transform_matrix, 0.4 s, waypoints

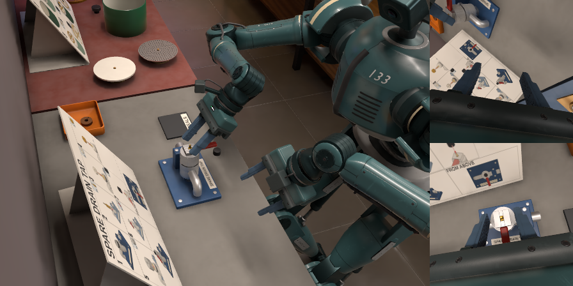R 498 -75 914, 64 2 -77, 3 -100 0, 44. L 437 164 974, 44 -40 -80, -20 83 -52, 70. Base. Camera 776 727 1715, -28 -67 -68, -94 34 6
right matrix: 0.765 0.030 0.643 0.498 0.021 -1.000 0.022 -0.075 0.644 -0.003 -0.765 0.914; gripper: 0.044
left matrix: -0.875 -0.196 0.443 0.437 -0.388 0.833 -0.396 0.164 -0.291 -0.518 -0.804 0.974; gripper: 0.070
base: 0.000 0.000 0.000

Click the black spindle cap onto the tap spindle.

right matrix: 0.749 0.210 0.629 0.451 0.159 -0.978 0.137 -0.110 0.644 -0.003 -0.765 0.954
left matrix: -0.876 -0.194 0.441 0.437 -0.383 0.837 -0.392 0.164 -0.293 -0.512 -0.807 0.974
base: 0.000 -0.001 -0.001
